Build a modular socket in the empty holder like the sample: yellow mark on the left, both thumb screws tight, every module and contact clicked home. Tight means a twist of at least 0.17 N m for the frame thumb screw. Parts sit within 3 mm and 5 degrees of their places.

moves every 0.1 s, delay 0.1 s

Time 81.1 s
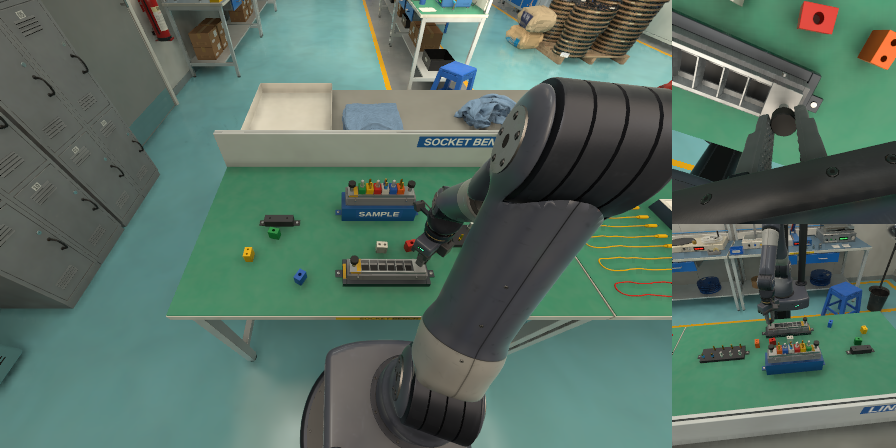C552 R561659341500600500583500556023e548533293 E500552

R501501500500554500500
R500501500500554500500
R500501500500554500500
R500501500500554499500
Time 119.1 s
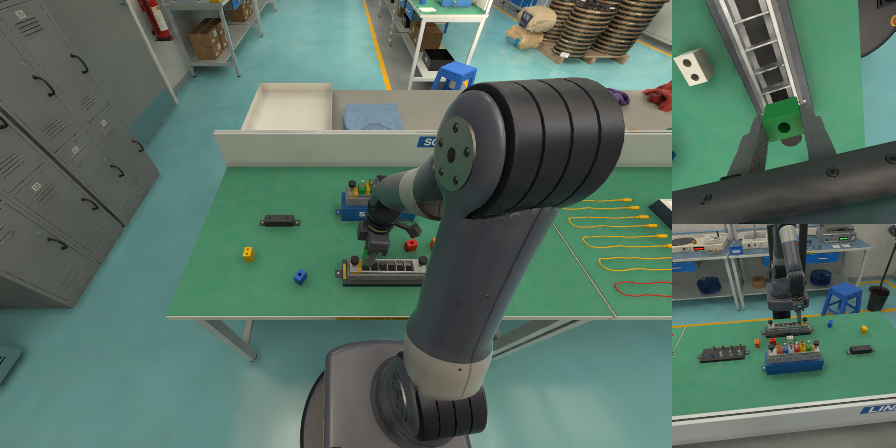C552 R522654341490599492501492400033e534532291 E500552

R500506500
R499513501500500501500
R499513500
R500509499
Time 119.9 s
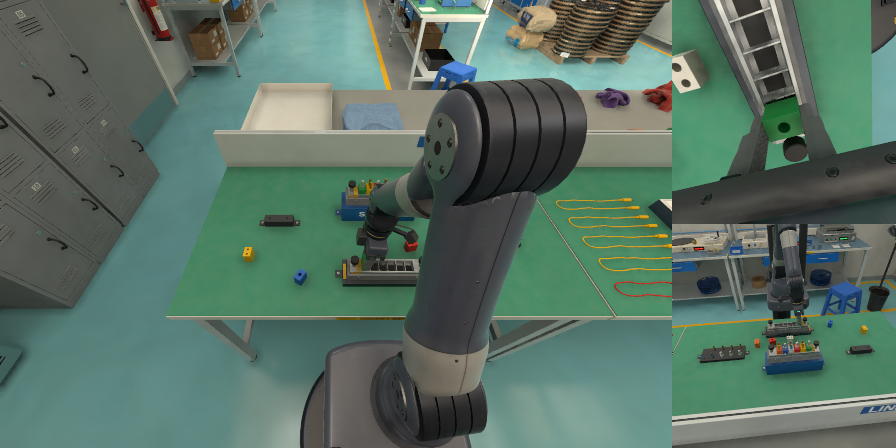C552 R521660341489599492501492400033e534534297 E500552

R501500500500500499500
R502500501501500498500
R501501500503500496500
R500501500505500494500
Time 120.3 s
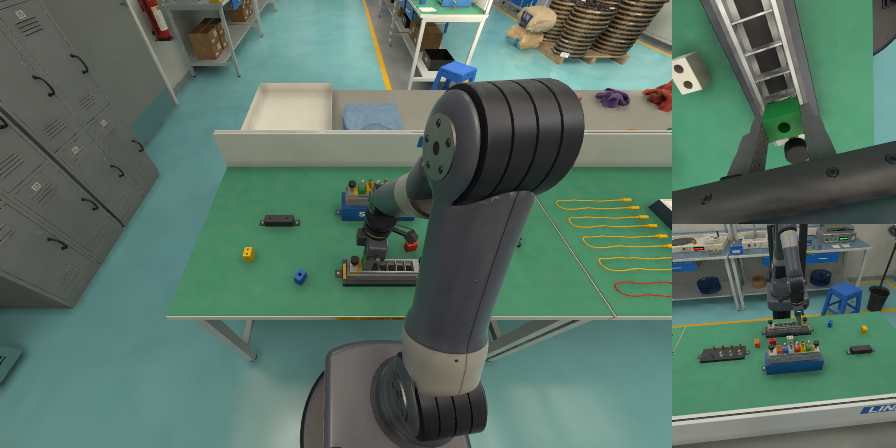C552 R522660341491599493501493400033e533534297 E500552

R500502500505500494500
R500503500504500495500
R499505499
R499509499501500499500
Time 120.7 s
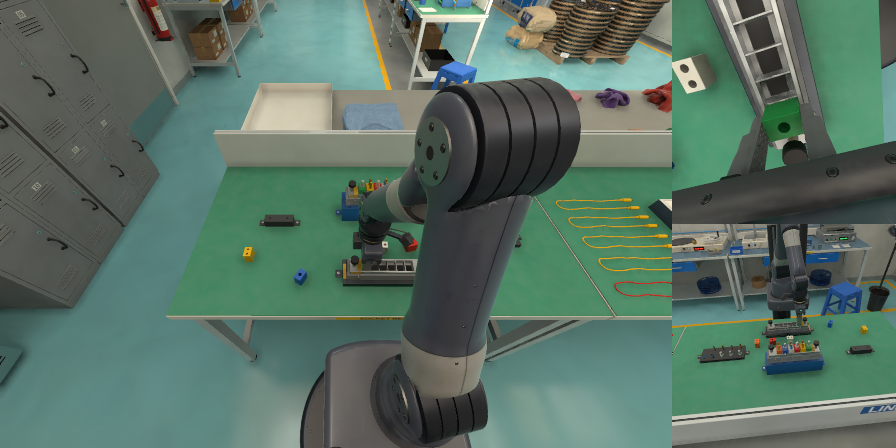C552 R521661341499600499500499400033e531533296 E500552

R500512499
R500513499
R500512499
R500512499
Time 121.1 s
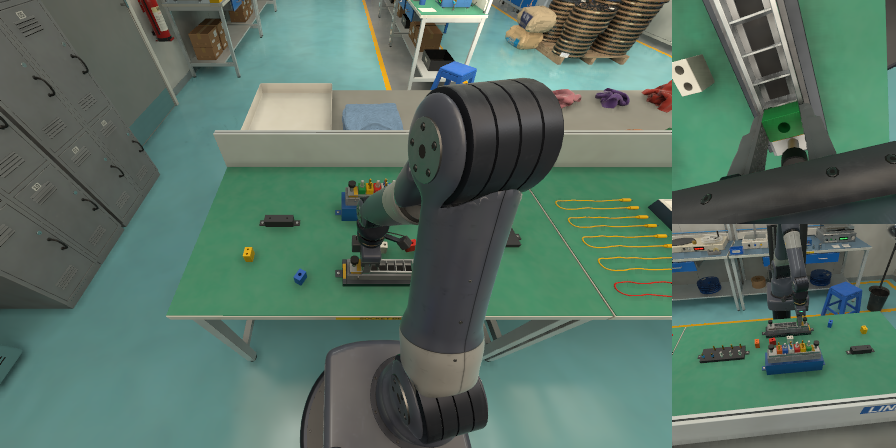C552 R521665341500600500500500400033e530534298 E500552

R500510499
hold
R500506499
R500501499
R500498499
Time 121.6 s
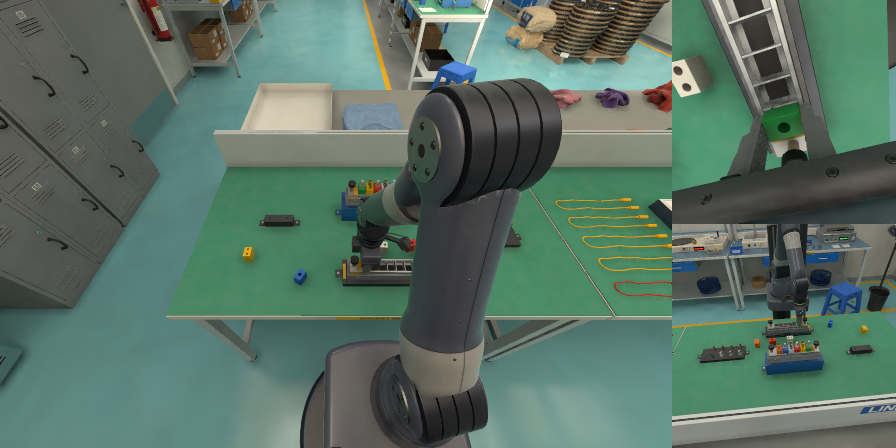C552 R521664341500600500500500400033e530535298 E500552

R500496499
R500495500
R500496500
hold
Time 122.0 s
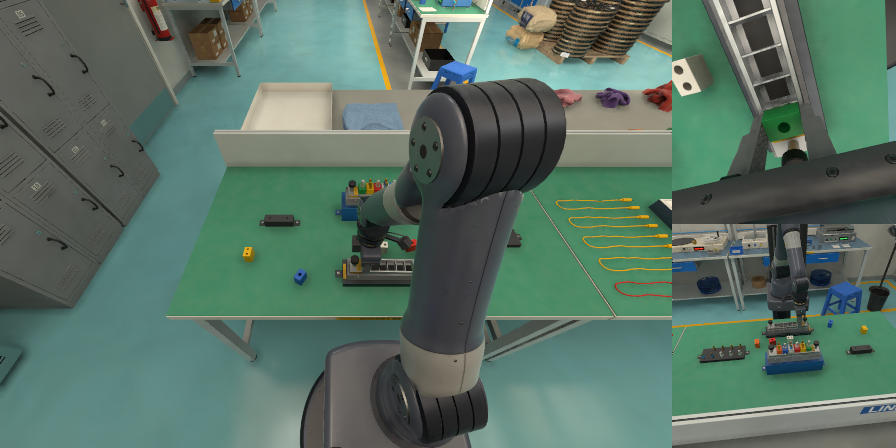C552 R521664341500600500500500400033e530534297 E500552

hold
R500499499
R500501499500500500513
hold
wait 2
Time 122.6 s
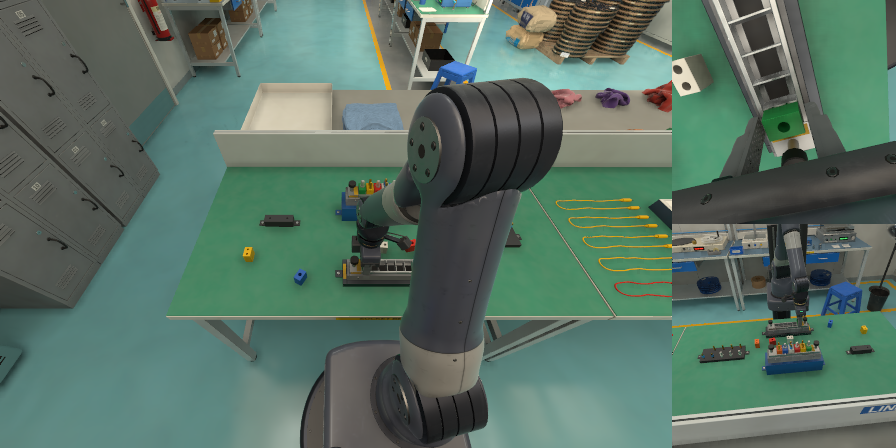C552 R521664341500600500500500400046e530534298 E500552

R500498500500500501510
R499489500
R497478500
R487469502
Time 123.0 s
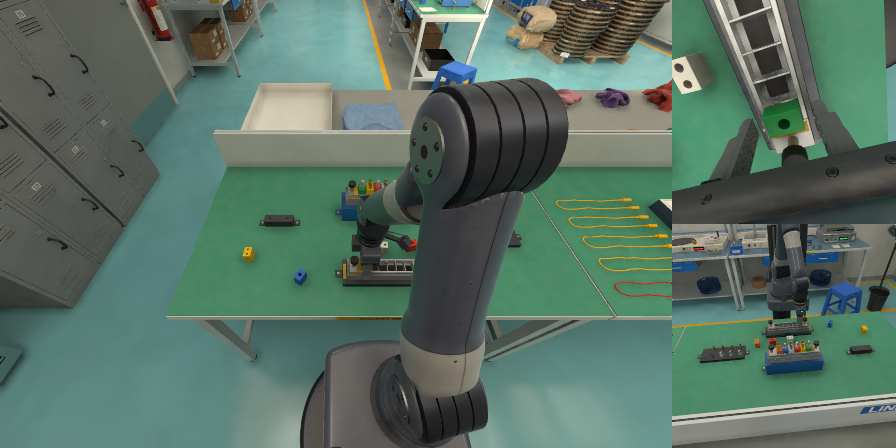C552 R521662341499600500500500400056e531534296 E500552

R475465504
R463472505
R455481507500499500500
R451491508
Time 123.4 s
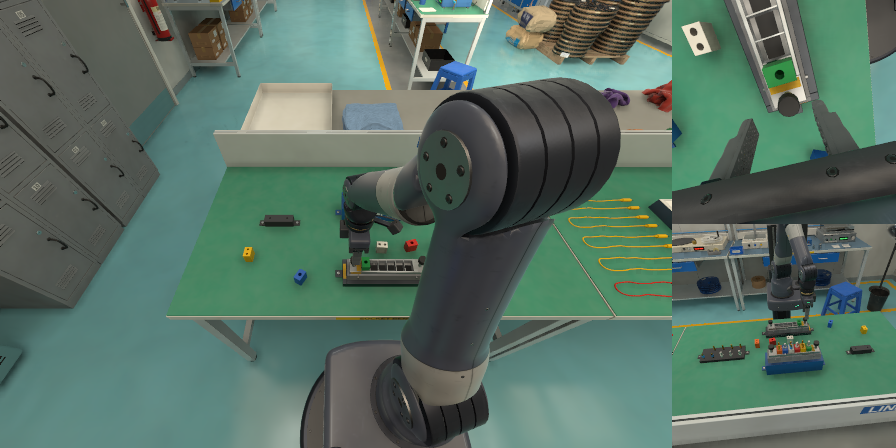C552 R510649343499600500500500400056e529530287 E500552

R449498508
R450504508500500500500
R449506508
R450509507500499500500
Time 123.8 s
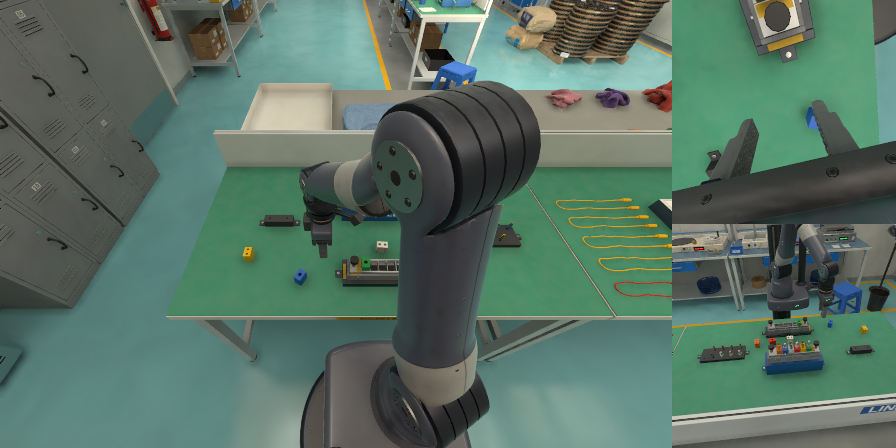C552 R489647346500600500501500400056e520533291 E500552

R452510507
R452511507
R452511507
R450511508500499501500
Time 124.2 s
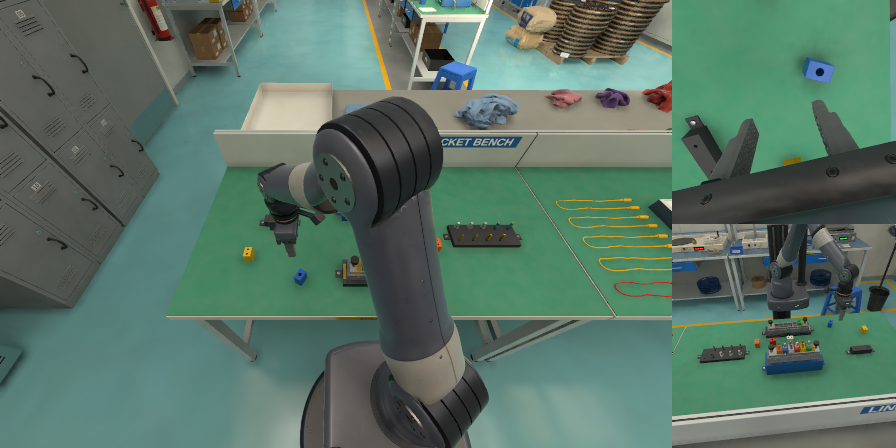C552 R467651349501600500502500400056e508540298 E500552

R451511508
R452511507
R455510506
R462509506
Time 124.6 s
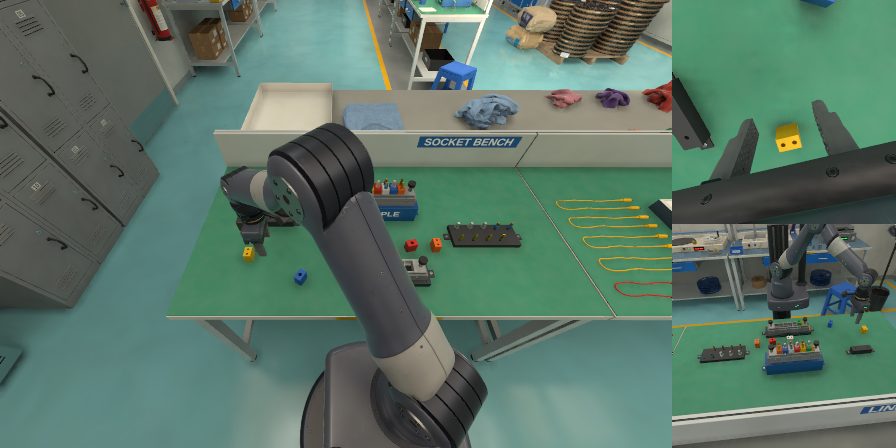C552 R445656353501600500503500400056e494551304 E500552

R470509505
R481509502
R491508501
R497505500
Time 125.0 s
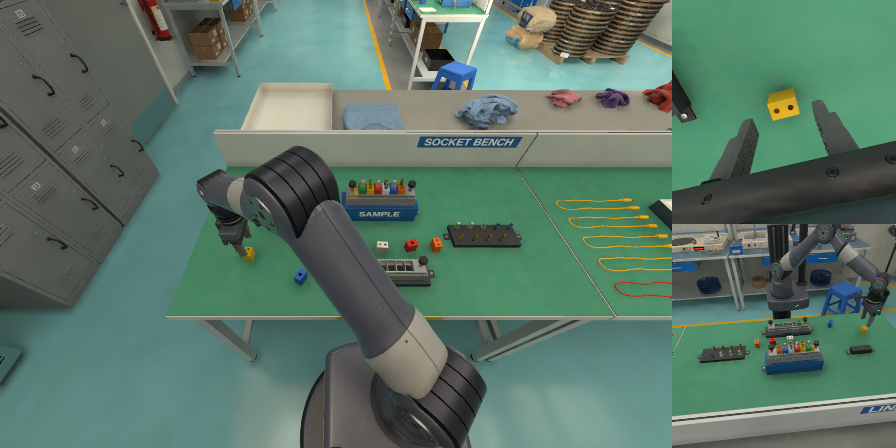C552 R432660355500600500503500400056e486559307 E500552

hold
hold
R502499499500499500500
hold
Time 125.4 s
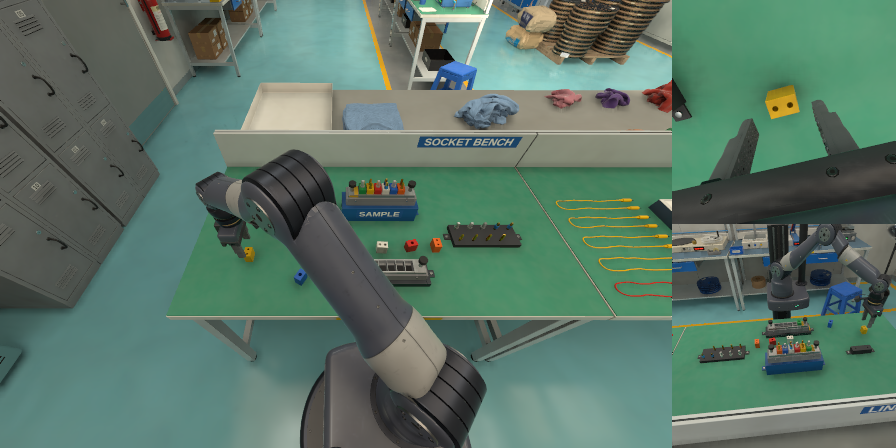C552 R430662355500600500503500400056e485561307 E500552

hold
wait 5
R501508500500502500500
R500517500501503500500
R500522500
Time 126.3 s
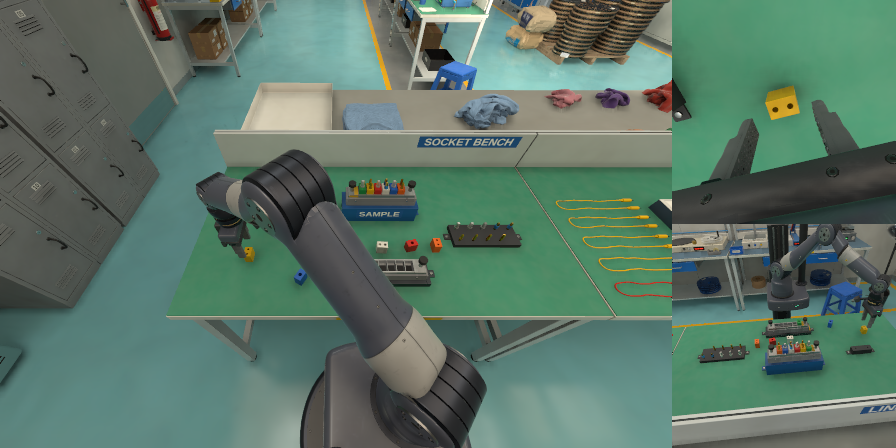C552 R431663355500600500503500400056e484561308 E500552

R501520500
R501514500
R501507500
R501502499
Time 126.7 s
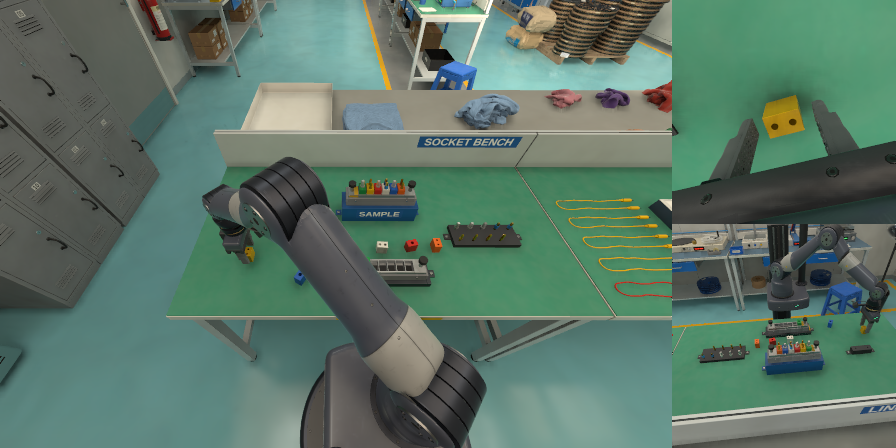C552 R431672355500600500501500400056e482565309 E500552

hold
hold
R500499499500500500460
R501499499500500500460
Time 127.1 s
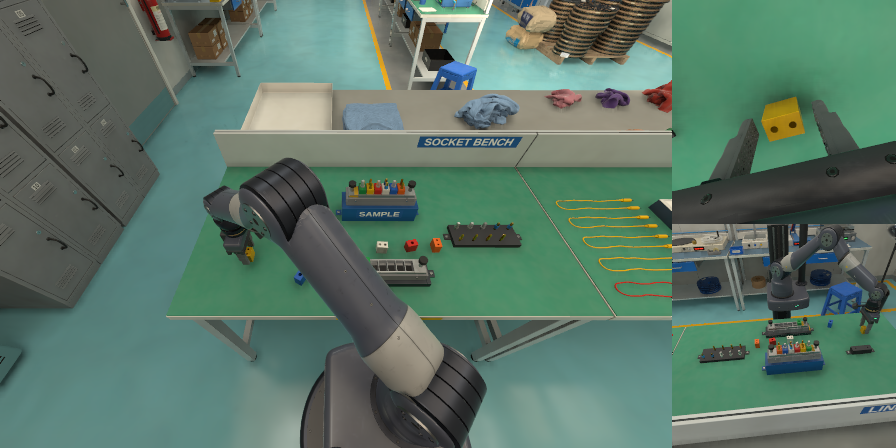C552 R431673355500600501501501400056e482565310 E500552

R501499500500500500460
R501499500500500500460
R501500499500500500465
R501500499
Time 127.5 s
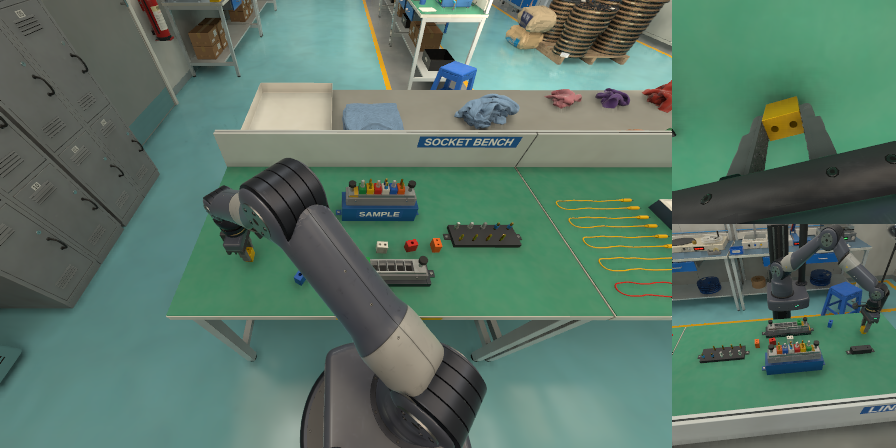C552 R430672355500600500501500400033e482566310 E500552

R501498499
R504488499
R510477498
R524471496499501501500
R538471494499501502500
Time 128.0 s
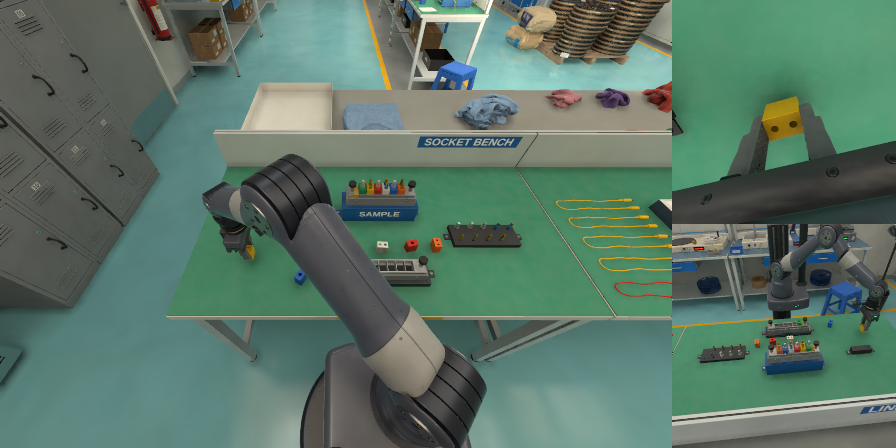C552 R432668355500600501501501400033e484562308 E500552

R547474493499500502500
R550481492498500501500
R553486492498500501500
R553488492499500501500
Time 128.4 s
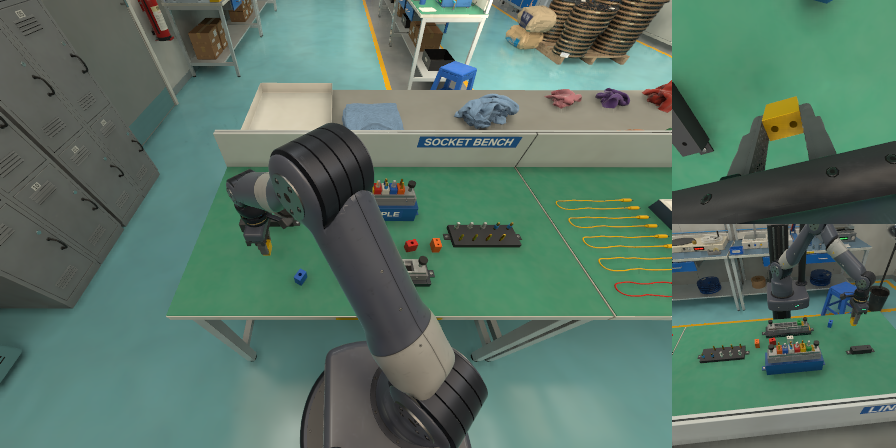C552 R451658352498600499500499400033e498548304 E500552

R552489492499500501500
R553489492499500501500
R553489492499500501500
R553490492498500501500
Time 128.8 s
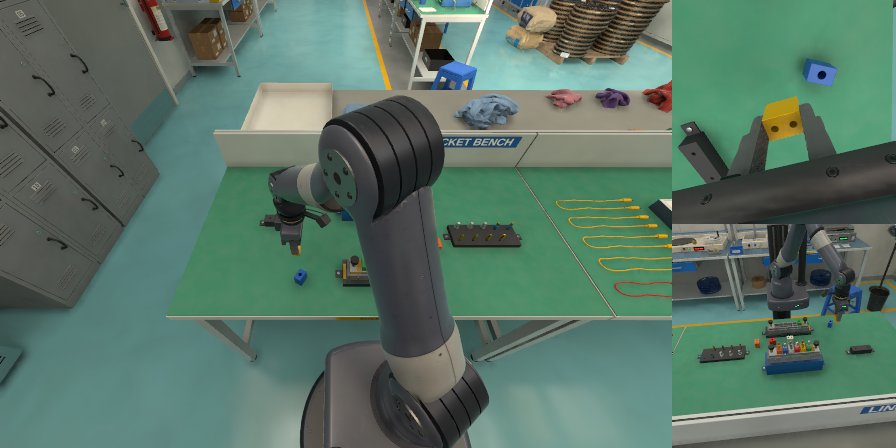C552 R474653349495600497500497400033e512539299 E500552

R554490491498500502500
R553489491
R553489492499500501500
R554491492499500501500
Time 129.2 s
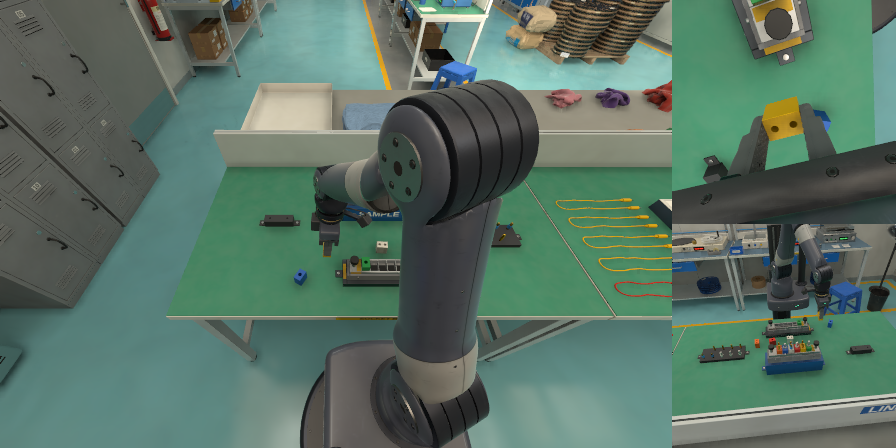C552 R496649345492600495501495400033e525533292 E500552

R553495492499500501500
R551499492499500501500
R542506494499500501500
R531513496499500500500
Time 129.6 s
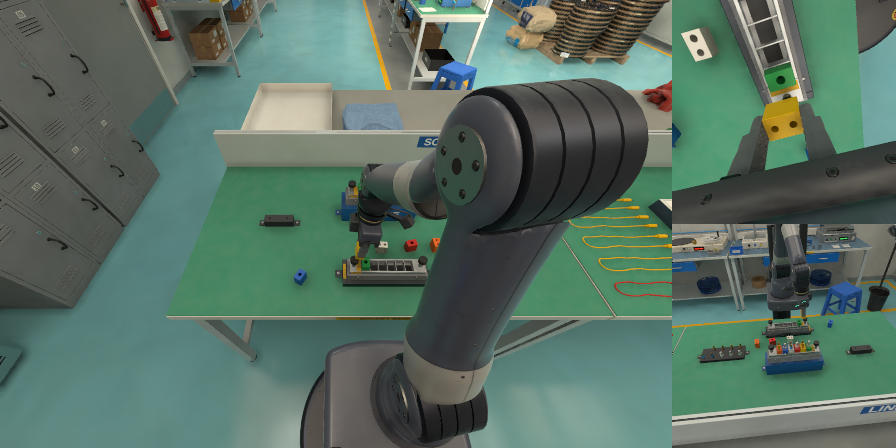C552 R519647342490599494501494400033e534530287 E500552

R518516498
R508513499
R502507499
hold
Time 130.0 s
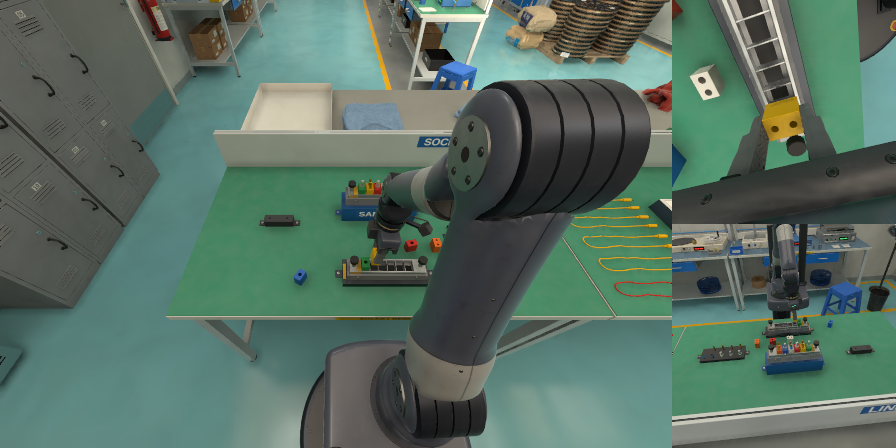C552 R528652341490599493501493400033e537531290 E500552

hold
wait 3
R500500501
hold
hold
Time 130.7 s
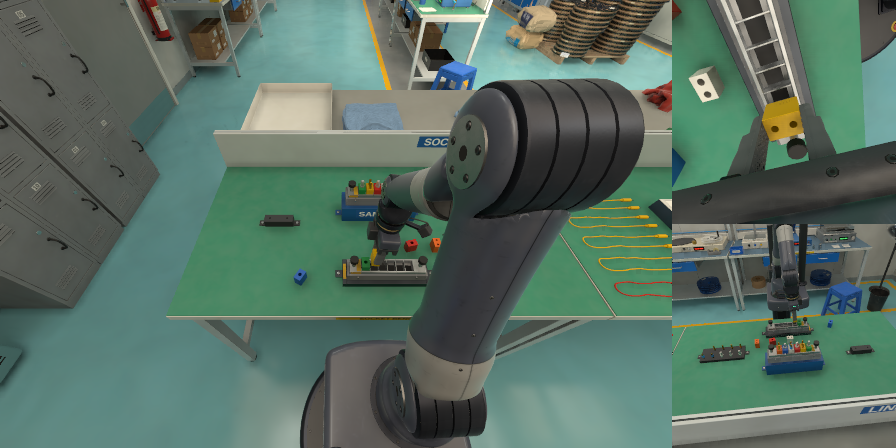C552 R528653341490599493501493400033e536531291 E500552

hold
R501507499
R501514499
R500514499
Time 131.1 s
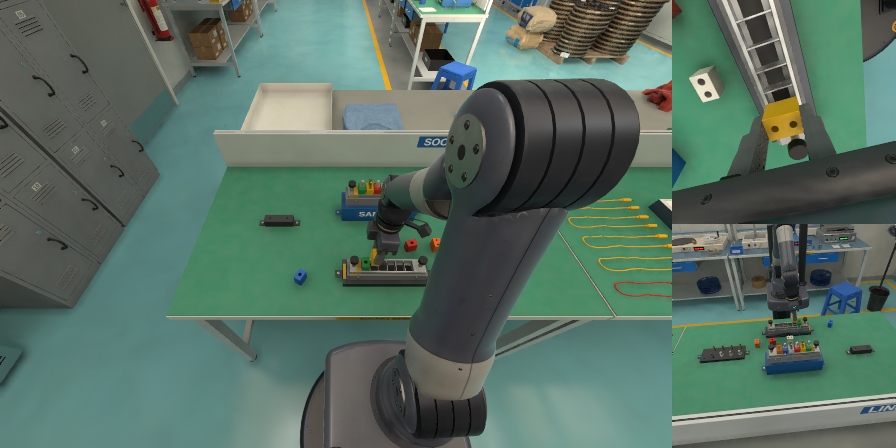C552 R528654341490599493501493400033e536532292 E500552

R500510499
R501506499
R501505500
hold
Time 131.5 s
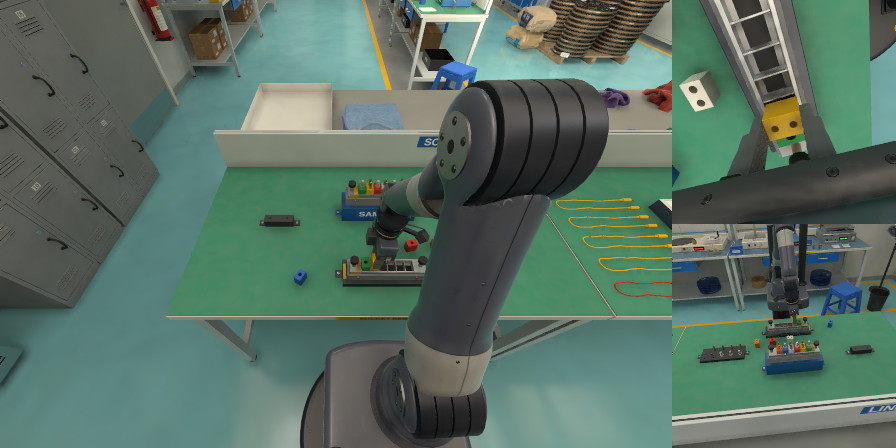C552 R528659341490599493501493400033e536533296 E500552

hold
R501500500
R501500501501500499500
R501501500502500496500
R500501500504500494500
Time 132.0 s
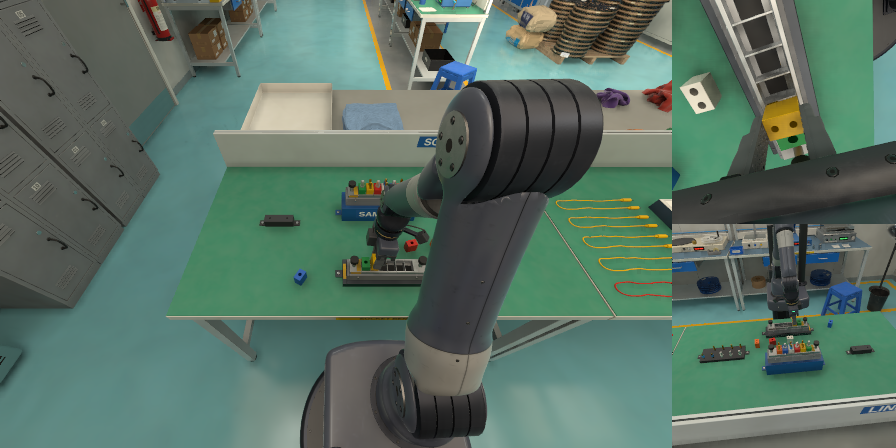C552 R528660341490599493501493400033e536534297 E500552

R500502499505500494500
R500503499505500495500
R499506499
R499509499
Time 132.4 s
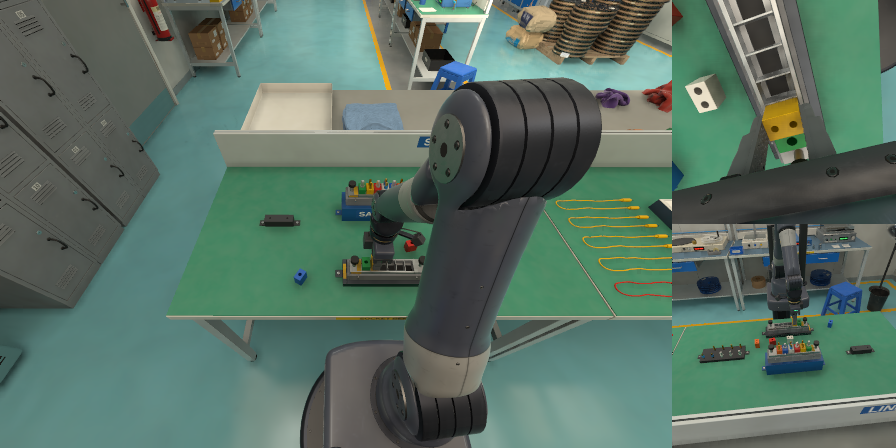C552 R528661341499600500500500400033e534533295 E500552

R500513499
R500513499
R500514499
R500515499
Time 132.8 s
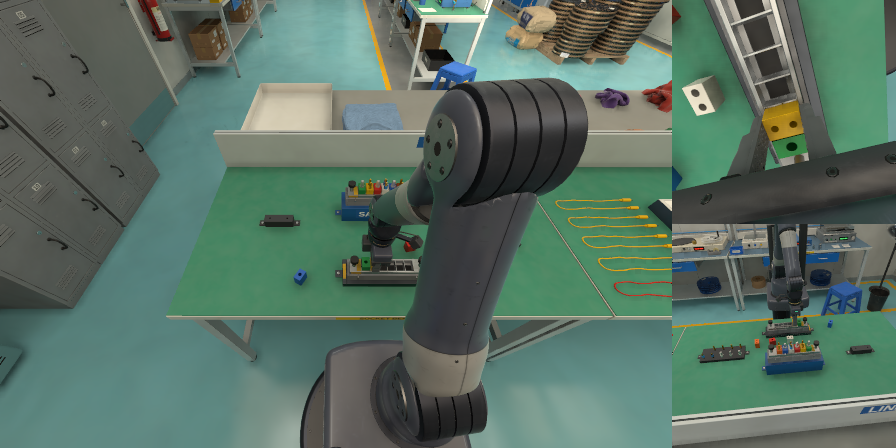C552 R528663341500600501500501400033e533534297 E500552

R500512499
R500511499
R500507499
R500503499
